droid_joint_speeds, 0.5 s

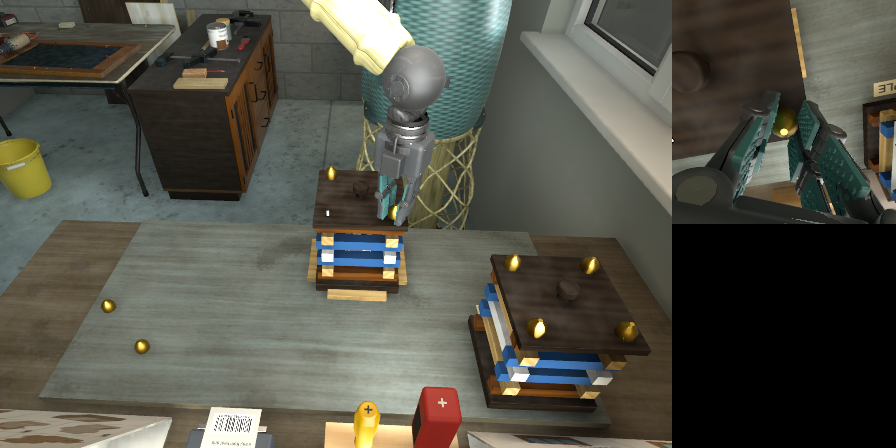R joints 134 28 43 110 -57 -61 -98, 689 -106 1050, 0 -1 -100, 43 90 -1, 21. Torso joints 643. Base. Camera 1260 -151 1514, -74 -8 -67, -11 99 0

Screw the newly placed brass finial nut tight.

[0.00, 0.00, 0.00, 0.00, 0.00, 0.01, 0.00, 0.71, 0.000, 0.000, 0.000, 0.002]
